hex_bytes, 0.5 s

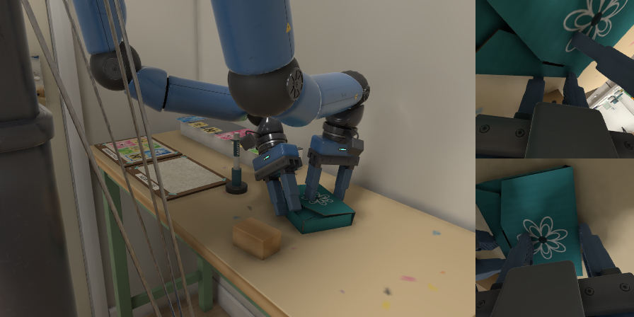R 186 369 795, -15 99 -4, 94 15 31, 60. L 102 377 746, 21 75 -62, 62 -59 -51, 27. Base. Camera 410, 0 34 94, 100 0 0

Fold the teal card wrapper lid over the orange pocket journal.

8057E180E7938048005BB800800800800800800B95800800800
